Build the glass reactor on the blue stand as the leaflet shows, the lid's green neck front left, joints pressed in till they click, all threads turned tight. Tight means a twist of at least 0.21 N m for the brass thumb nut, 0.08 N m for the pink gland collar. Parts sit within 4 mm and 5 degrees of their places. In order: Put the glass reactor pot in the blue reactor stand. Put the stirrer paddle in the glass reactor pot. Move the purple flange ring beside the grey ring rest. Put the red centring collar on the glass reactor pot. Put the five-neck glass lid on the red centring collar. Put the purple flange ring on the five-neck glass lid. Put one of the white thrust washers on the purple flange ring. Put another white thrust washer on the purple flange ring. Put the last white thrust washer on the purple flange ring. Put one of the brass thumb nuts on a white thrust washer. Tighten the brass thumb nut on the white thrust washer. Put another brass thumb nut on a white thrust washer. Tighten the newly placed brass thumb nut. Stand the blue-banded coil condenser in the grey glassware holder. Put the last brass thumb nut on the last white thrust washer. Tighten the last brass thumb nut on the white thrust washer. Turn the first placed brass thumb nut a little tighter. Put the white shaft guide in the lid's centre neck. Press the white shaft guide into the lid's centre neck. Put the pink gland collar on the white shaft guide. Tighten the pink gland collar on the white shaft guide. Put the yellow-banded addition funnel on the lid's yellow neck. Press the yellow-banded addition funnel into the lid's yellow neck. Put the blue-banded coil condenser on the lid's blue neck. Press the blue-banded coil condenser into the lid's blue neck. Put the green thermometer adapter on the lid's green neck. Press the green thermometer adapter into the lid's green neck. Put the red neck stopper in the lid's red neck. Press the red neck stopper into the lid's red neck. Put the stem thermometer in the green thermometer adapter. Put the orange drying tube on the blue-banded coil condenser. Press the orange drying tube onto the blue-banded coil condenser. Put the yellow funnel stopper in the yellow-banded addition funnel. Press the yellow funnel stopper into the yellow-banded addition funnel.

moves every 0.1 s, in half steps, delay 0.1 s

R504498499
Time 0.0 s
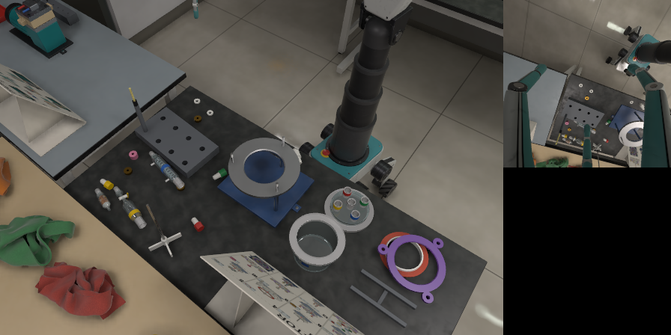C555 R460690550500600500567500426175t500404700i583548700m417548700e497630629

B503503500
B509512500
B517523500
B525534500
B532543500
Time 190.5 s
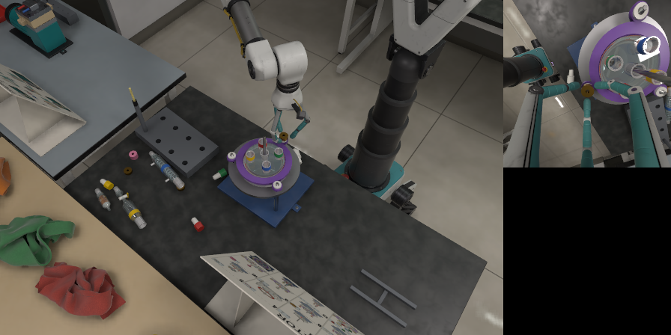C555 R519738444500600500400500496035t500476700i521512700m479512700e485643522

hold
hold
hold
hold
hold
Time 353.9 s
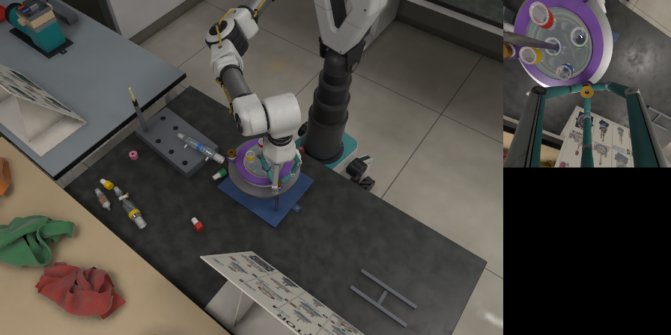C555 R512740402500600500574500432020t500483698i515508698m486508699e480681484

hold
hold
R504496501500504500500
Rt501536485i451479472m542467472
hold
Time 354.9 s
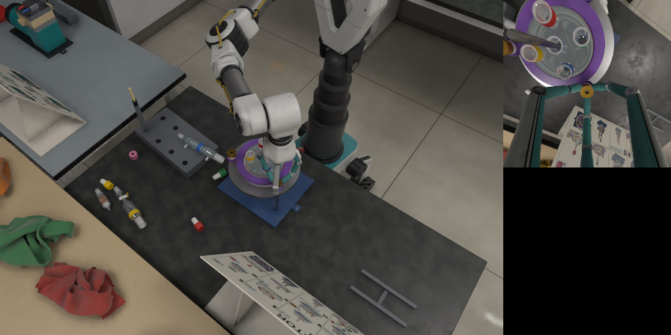C555 R512739402500600500583500445024t500481699i516509699m484508699e480682484

R502490501502378500500t500499499i502500499m500501499
R502488500500370502500t500499499i502501499m500501499
R502492500500366500500t500498499i502501500m500501499
R502498500500368500500
R502504501500384500500t500499500
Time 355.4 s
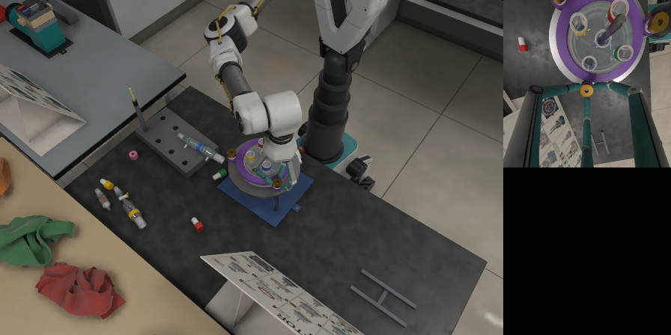C555 R512738402500600500596500527029t500478698i518510698m483510699e479678484

R502506500500408500500t500500501i501501501m498501501
R502506501500440500500t500499501m497501501
Rt500499501i501502501
Ri501501500m498501500
Rt500499500i501501500
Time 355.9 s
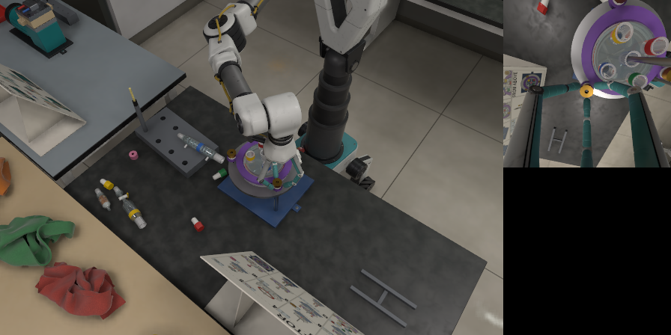C555 R512739402500600500577500564033t500477699i520511699m480511699e478677484

Rt500499500
hold
Rt500502500i498499500m502499500
Rt500504500i496498500m504498500
Rt500504500
Rt500504500i496498500m504498500
Rt500499500i496498500m504498500
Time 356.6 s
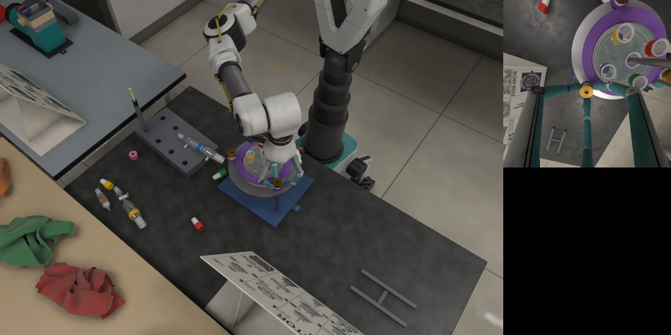C555 R512739402500600500577500564026t500480699i516510699m483509699e478677484

Rt500499500i496498500m504498500
Rt500507498i493495497m507496497
Rt500520493i478487490m522488490
Rt500529489i467481483m533481483
Rt500527490i467481484
Rt500526490i466481483m532480484
Rt500529488i462480480m535478481
Rm536477481
hold
Ri461480480
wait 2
R502496501500504500500
R502496501500508500500
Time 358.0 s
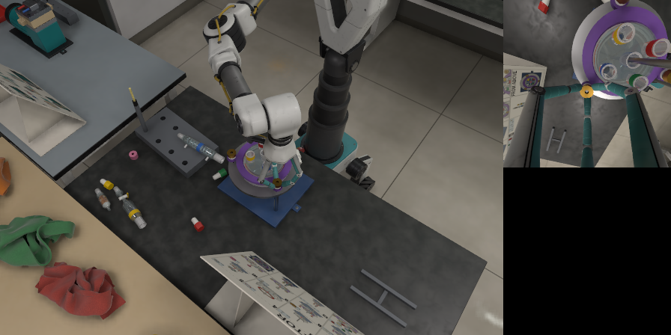C555 R512740402500600500577500564021t500483698i515508699m487509698e478677484

R502496501500512500500
R503496503500514500500
R503496503500514502500
R503496503500512502500i460482480m535476481
hold
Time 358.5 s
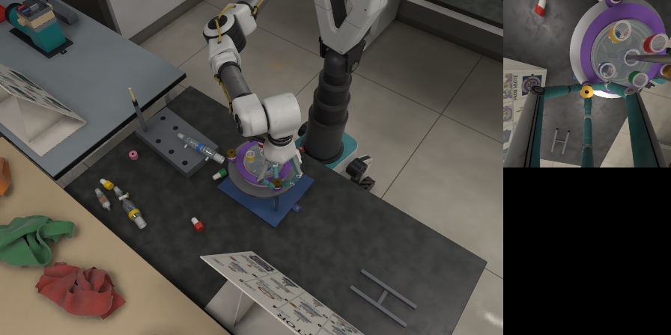C555 R512740402500600500581500559021t500482698i515507699m487510698e479677484

R503496503500506500500
Ri459483480m534475481
hold
Ri458484480
hold
Rt500532487i455483476m536472478
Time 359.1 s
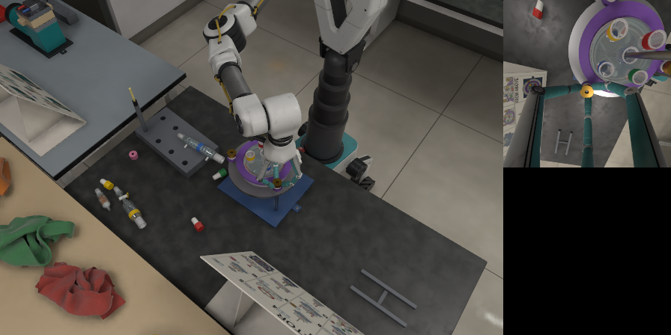C555 R512740402500600500583500556021t500482698i515507699m487510698e479677484

R503496503500504500500t500534486i452481474m539471476
R503496503500508500500
R503496503500512500500t500534485m539470475
R503496503500514500500i451482473
hold
hold
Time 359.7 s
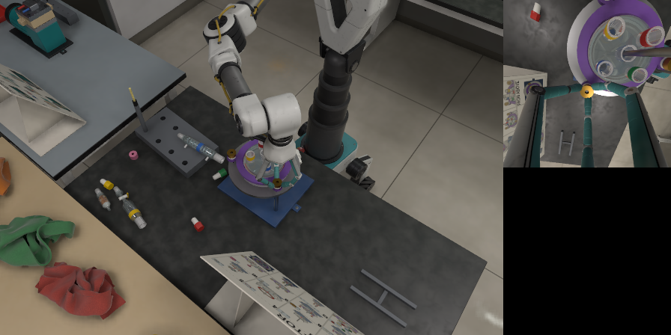C555 R512740402500600500586500551021t500483698i515508699m487510698e479677484

hold
Rt500535485i460474476
Ri486475488m540480478
Rt500529489i499484497m530498487
R511494510t500523493i505488502m523502493
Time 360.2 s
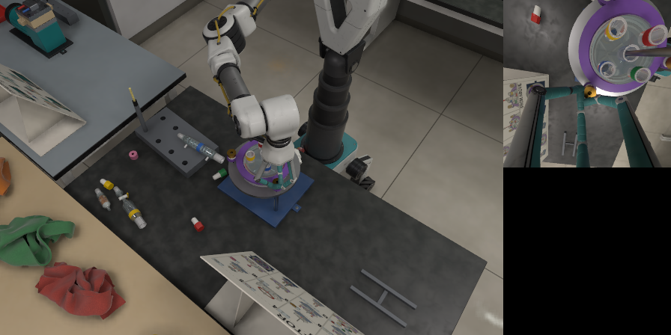C555 R511740401500600500587500550019t500488696i479502686m495487692e478677484

R507492504t500518496i510492504m517506497
R502488501t500513497i514495505m511509500
R502480500t500509498i517498506m507511502
R502474501t500505499i518499506m503513503
R503474503t500503499i516500505m501513503
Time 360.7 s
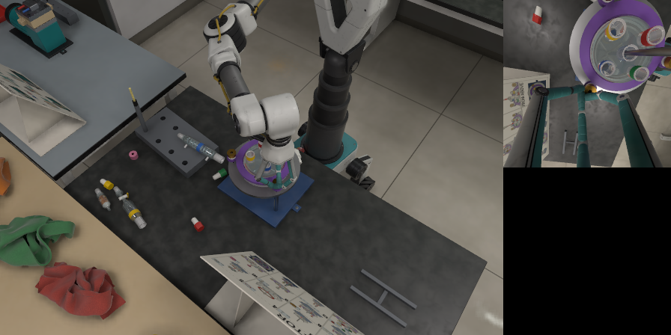C555 R511737401500600500587500550004t500490698i497502695m492492695e479676483

R505476503t500503500i506500503m504510502
R502482500t500494502i510505503m494509503
hold
Rm494504502
Ri503501501
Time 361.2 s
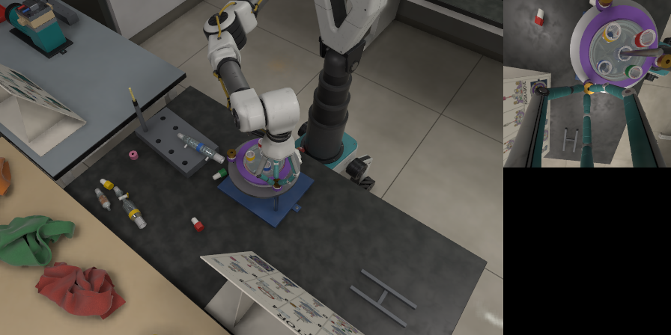C555 R511734401500600500587500550016t500486699i512507699m487507699e479674483

hold
hold
Rt500494500i505503500m495503500
Rt500490500i508505500m492505500
hold
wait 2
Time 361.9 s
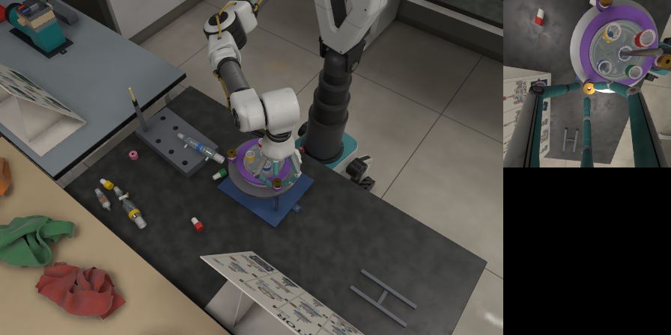C555 R511734401500600500587500550035t500476700i521512700m480512700e479674483

hold
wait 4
R505518505t500501500e499520504
R509534510498500500500
R509534510
hold
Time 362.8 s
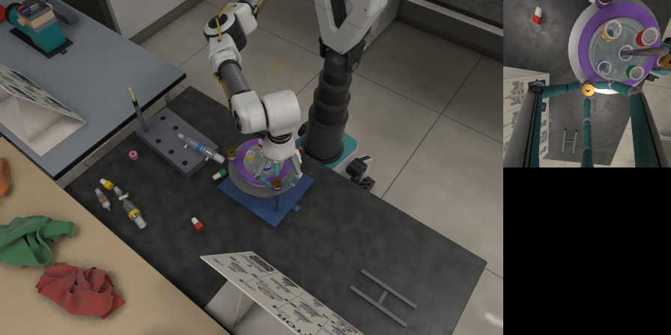C555 R512738402500600500586500550035t500476699i521512700m479512700e478677484

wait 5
R502498500
R500498500
hold
hold
Rt500503500i497498500m503498500
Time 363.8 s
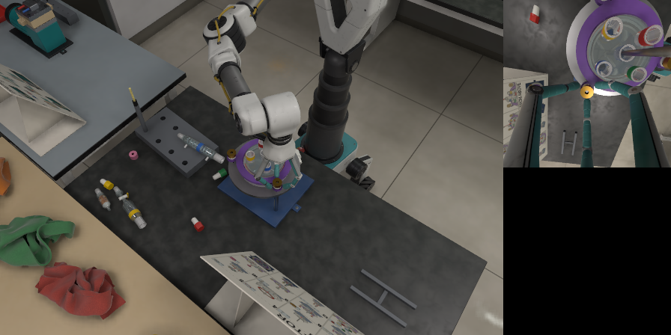C555 R512739402500600500587500550035t500476699i521512700m479512700e478678484

Rt500505500i495497500m505497500
Rt500505500
Rt500505500i495497500m505497500
Rt500504499i495497498m506496498
Rt500511496i485491494m516491494
Rt500518493i477487490m525486489
Rt500522492i473485488m529483487
Rt500521492
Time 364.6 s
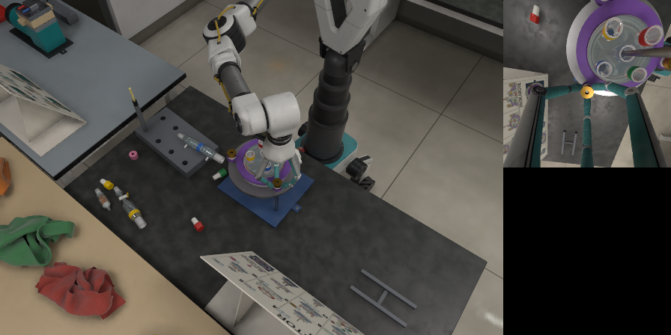C555 R512739402500600500587500550021t500484698i514508699m484510699e478678484

Rm528482487
hold
Rt500520493i474487489m528481487
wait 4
R506496499
hold
hold
R504496499500504500500t500524491i468484485m533477483
R503496497500508500500t500527489i464482482m536475480
R503496497500512500500t500529488i462482481m538474479
R503496497500512500500
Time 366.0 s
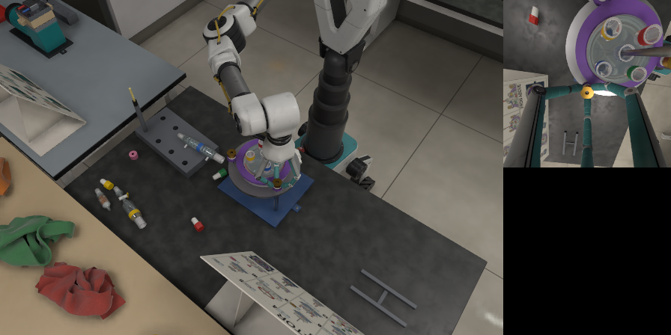C555 R512739402500600500588500547021t500484698i514507699m485510699e478678484

R503496497500512500500m537473478
R505496497500512500500
hold
R503496497499506502500i461484481m536471479
hold
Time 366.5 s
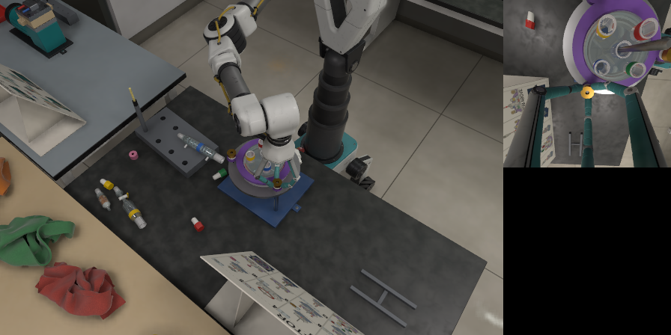C555 R512739402500600500591500541021t500484698i515506699m486511699e479678484

Ri460485480m535470479
hold
R503496497t500528489i459486480m534469479
hold
R503496497500506500500
R503496497500510500500
Ri459487480m534468479
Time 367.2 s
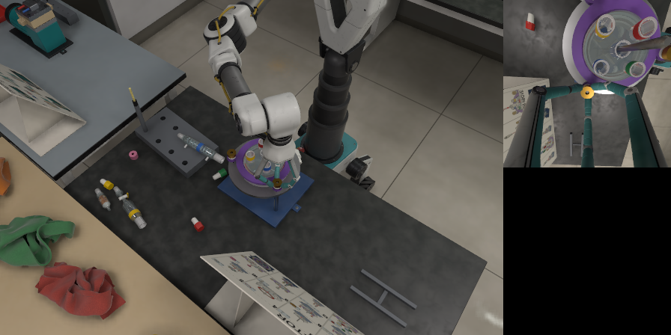C555 R512739402500600500592500539021t500484698i515507699m485511699e479678484

hold
Rt500527489i458487480m538476479
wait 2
R506496499498506500500t500532486i452484474m545474474
R506496499498510500500t500533485i450483473m546474472
R506496499498512500500m547474472
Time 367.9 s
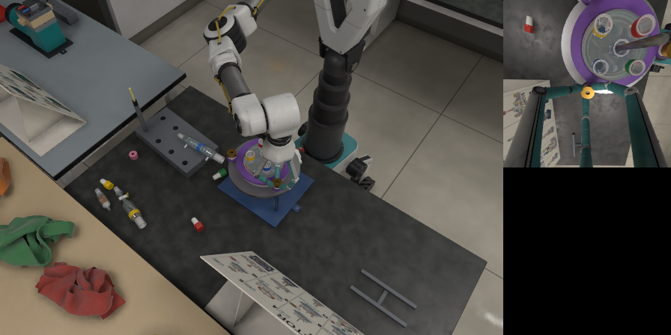C555 R512740402500600500593500536020t500485697i515507699m483507699e479678484

R506496499500514500500
R506496499500514500500t500532486
R506496499500514500500
hold
Rt500531486i448485472m547471471
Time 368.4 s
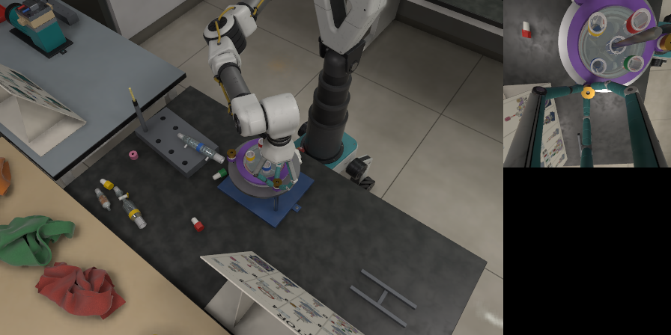C555 R512740402500600500596500528020t500486697i516506699m484508699e479679484

hold
hold
R506496499500506500500
R506496499500510500500
R506496499498512500500t500530487i447487472m548471470
R506496499498514500500
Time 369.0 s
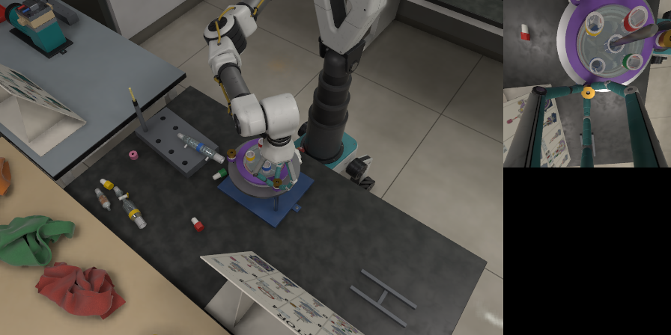C555 R511740402500600500597500524020t500486697i516506699m485509699e479679484

R506496499498514500500
R506496499500514500500i446488472m546470471
R506496499500514500500
R506496499500514500500t500529488i445489471m546468470
R506496501500514500500
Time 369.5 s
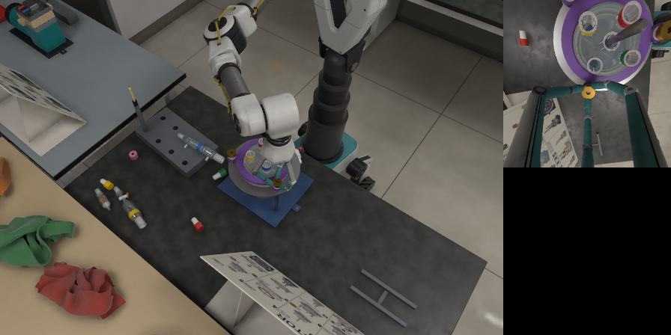C555 R511740402500600500599500516020t500486697i517505699m486510699e479679484

R506496501500516500500i444491471m545467470
R506496499500516502500m545468471
R506496499499514502500
R506496499498510500500t501528489i444492471m544468472
Rm545467471
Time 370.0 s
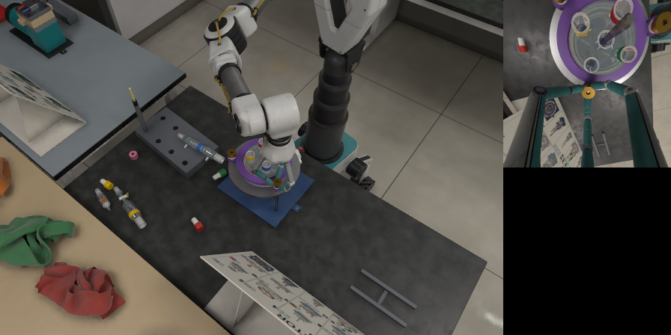C555 R511740402499600500600501508020t500486697i516505699m485510699e479679484

R506496499500504500500
Ri443493470m544467471
hold
hold
Rt500514495i469493488m524482489
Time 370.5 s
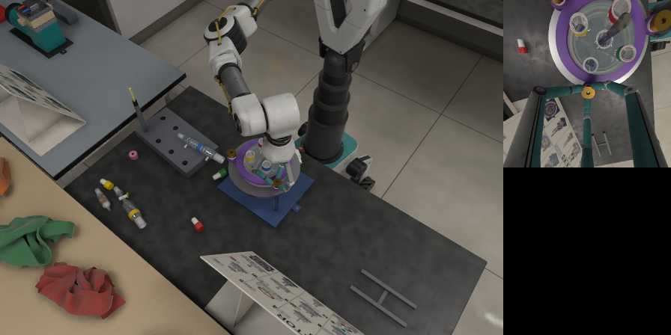C555 R511740402500600500600500507020t500486697i516506699m484509699e479679484

Rt500501500i500499500m501500500
Rt500499500i501500500m500501500
Rt500499500i501501500m499501500
Rt500499500i500502500m498501500
Rt500499500i500502500m497501500
Rt500498499i501503499
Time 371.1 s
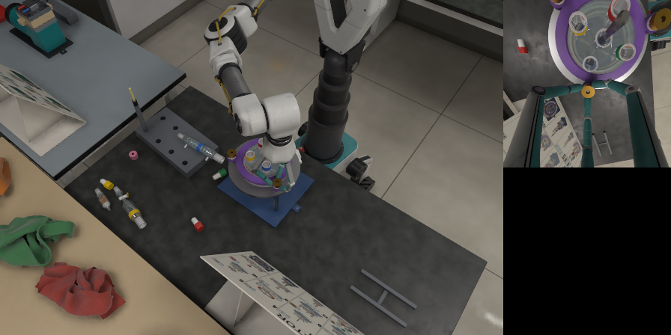C555 R512739402500600500600500506026t500482698i520506699m483511699e479679484

Rt500498499m498501500
hold
Rt500499501i501502501m499500500
Rt500497502m499500500
Rt500497502i500502501m499500500
Rt500497501i500502500
Rm499500500
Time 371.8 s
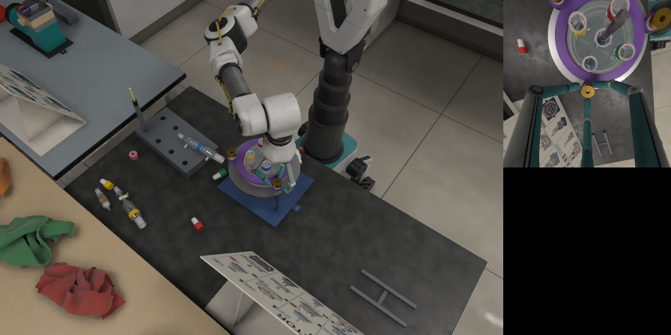C555 R512739402500600500600500506036t500476699i521512699m479512699e479679484

Ri500501500
Rt500499500
hold
R504492499
R504482501
R504468501
R502456501
R504446509500494500500
R505438521500486500500e481456507
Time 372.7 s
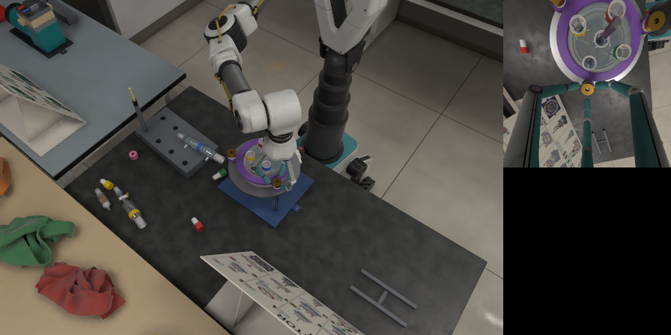C555 R512735402500600500600500506036t500476699i521512699m479512699e479676483

R509428543500472500500e465446519
R512412565500456500500e448418533
R516412583500446500500e444418541
R518428590502442500500e444432547
R519454594502438500500e448446548
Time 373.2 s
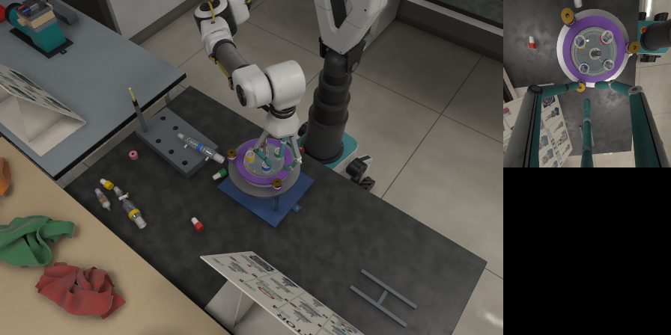C555 R514720412499600499595501530036t500476699i521512699m479512699e470662489

R518476597502436500500e447466552
R518500599502434500500e452488549
R518526599504436499500
R519552592502438500500
R519572586502440500500
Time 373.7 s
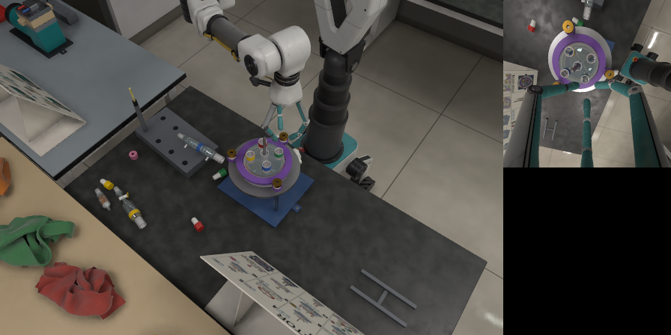C555 R517718431499600499574501568036t500476699i521512699m479512699e460660499

R516578574502450500500
R514568558502462500500
R509554537502476500500
R507542521502486500500
R504532509
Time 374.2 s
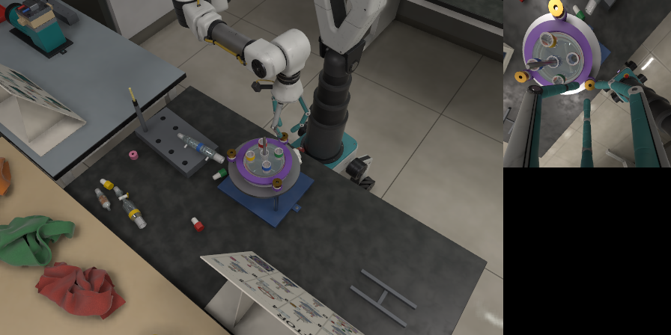C555 R519731443500600499551501586036t500476699i521512699m479512699e456668505

hold
hold
hold
hold
hold
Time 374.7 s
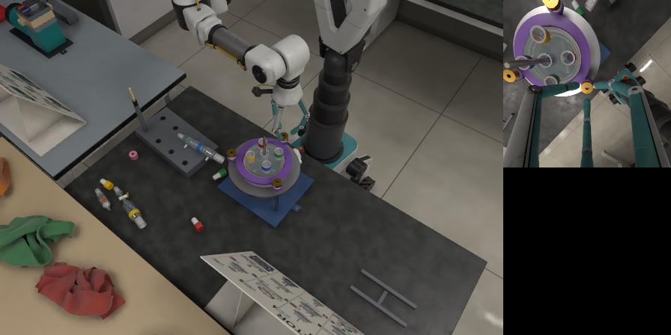C555 R519735444500600500550500587036t500476699i521512699m479512699e456669505

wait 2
R501508498
R501518498
R501526498
R502526500
R502518500
hold
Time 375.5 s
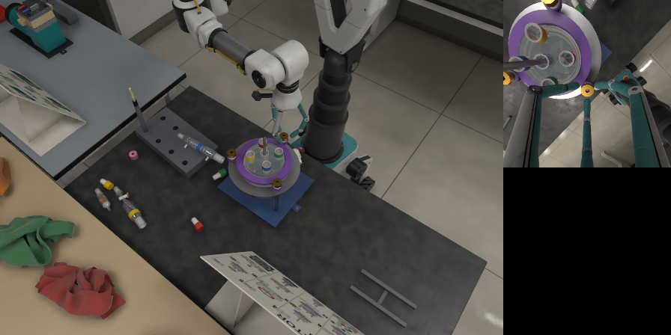C555 R519739444500600500550500587036t500476699i521512699m479512699e456672505

hold
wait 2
Rt500505500i496498500m504498500
Rt500510500
Rt500504500i496498500m504498500
Rt500504500i496498500m504498500
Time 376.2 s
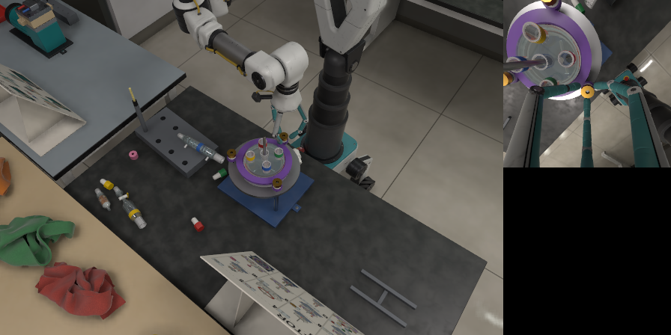C555 R519739443500600500550500587027t500482700i518510699m482510699e456672505

Rt500499500i496497500m504498500
Rt500501500i498499500m501499500
Rt500509497i489493496m511494496
Rt500518493i479488491m521488491
Rt500523491i472484487m527485487
Rt500521492m527485488
hold
Ri474483488
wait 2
R504498501500504500500
R504498501500508500500
R504498501500510500500
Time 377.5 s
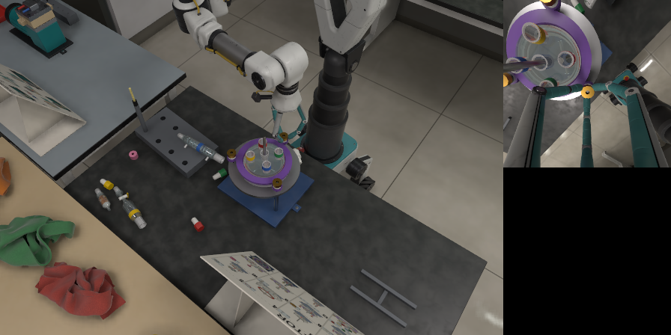C555 R519739443500600500551500586021t500484698i515509699m485508699e456672505

R502498501500512500500
R502498501500512500500
R502498501500512500500
hold
hold
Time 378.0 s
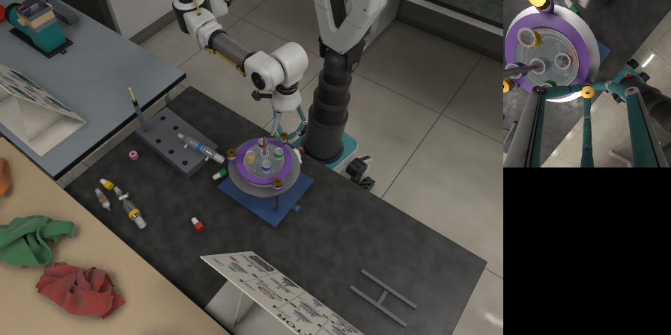C555 R519739443500600500558500582021t500484698i516508699m486509699e455672506

hold
hold
R502498501500504502500
R502498501500508502500
R502498501500512500500
R502498501500514500500t500520493i472486488m525484488
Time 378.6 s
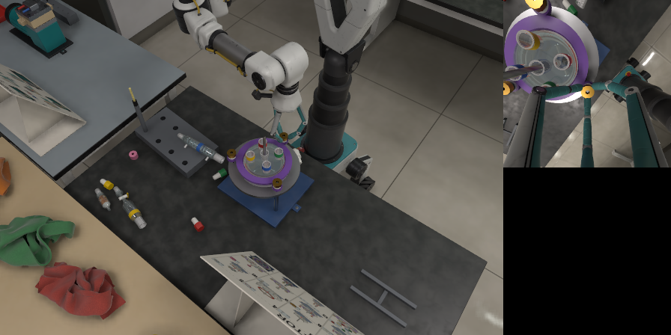C555 R519739443500600500561500579021t500484698i516508699m486510699e456672505

R502498501500514500500
R502498501500512500500
Ri471488488m524482489
R502498501500506500500
hold
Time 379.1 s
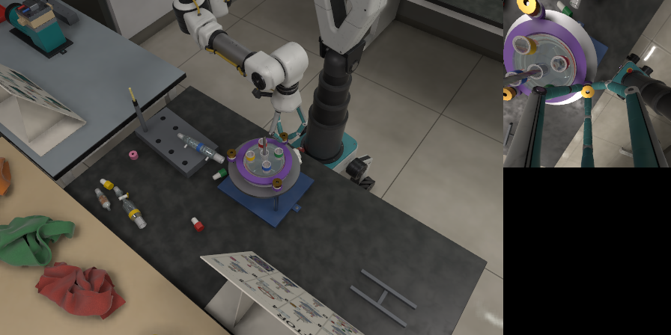C555 R519739443500600500566500575021t500484698i517507699m487510699e455672506

hold
Ri470489487m523481488
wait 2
R502498501500506500500i469490487m523480488
R502498501500510500500
hold
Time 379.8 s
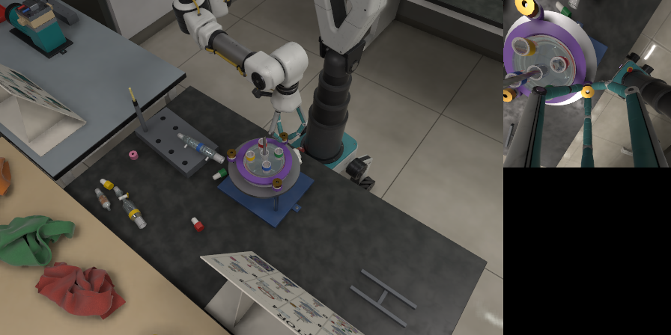C555 R519739443500600500568500573021t500484698i516507699m486510699e455673506

Ri468490487m523479488
hold
hold
R502498501500506502500t500524491i464489484m527476485
R502498501500510502500t500526490i461488482m530474483
Rt500527490m530473483
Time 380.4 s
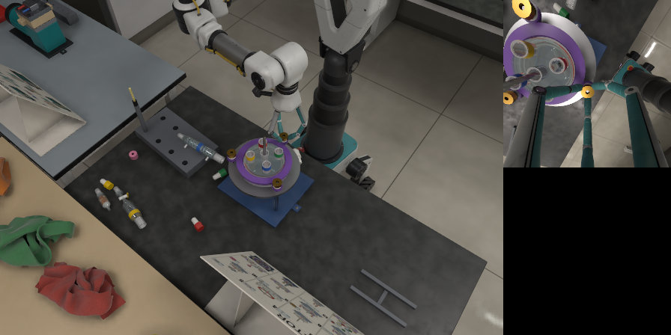C555 R519740444500600500570500571021t500484698i516507699m486510699e456672506

R502496501500508500500i460487482m530473482
hold
hold
hold
R504498501500504500500t500530488i457486479m534471479
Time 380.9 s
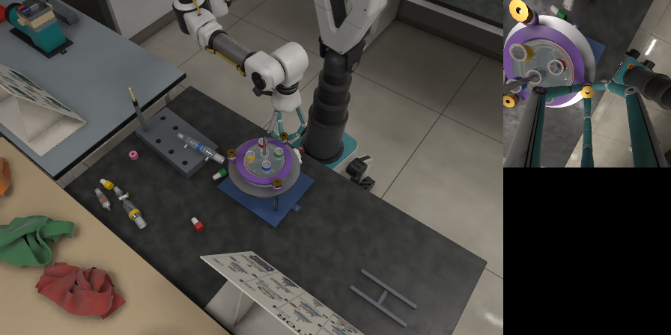C555 R519739444500600500573500569021t500484698i515507699m486509699e455673506

R504498501500508500500t500532486i455485477m536469477
R504498501500512500500i454484477
R504496501500514500500m537469477
hold
hold
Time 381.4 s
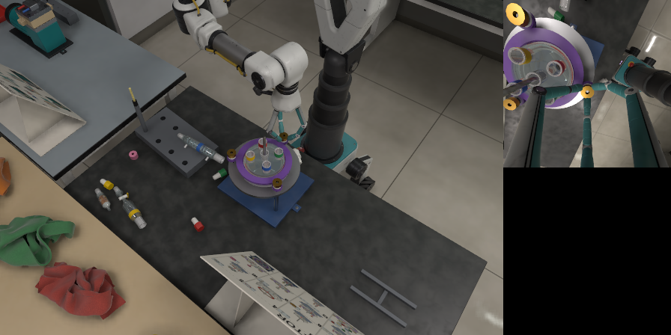C555 R519740444500600500577500564020t500484698i515508699m486509698e455673506

hold
hold
R504498501500506500500t500533485i453483475m538468475
R504498501500510500500t500534485i452483474m540467474
R504496501500512500500i451483474
R504496501500514500500
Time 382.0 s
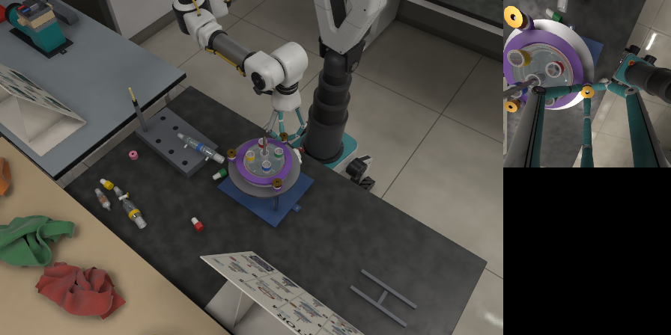C555 R519740444500600500579500562020t500484698i515508698m486508698e455673506

R504496501500514500500
R504496501500514500500
R504496501500514502500
R504496501500514502500
R504496501500514500500
